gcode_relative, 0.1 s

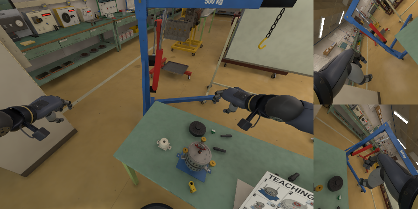R 501 -300 1203, 40 -7 -91, 80 51 31, 39, tips 15 20 124, 24 74 126, 6 74 125, -10 40 66, -21 39 60. L 479 370 1202, 38 13 -92, -88 36 -31, 26, tips 15 -18 124, 15 -75 125, 6 -44 74, -10 -40 66, -21 -39 60. Base. Camera 131 -3 1602, 69 -2 -72, -3 -100 0

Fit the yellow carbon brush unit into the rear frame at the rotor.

T1 G91 G1 X0.0 Y0.0 Z0.0 A0.0 B0.0 C0.0 S51.2
T1 M100 (thumb) 0.0 -9.9 0.1
T1 M100 (index) -2.5 10.5 -0.3
T1 M100 (middle) -0.5 -11.4 -13.3
T2 G91 G1 X0.0 Y0.0 Z0.0 A0.0 B0.0 C0.0 S26.0
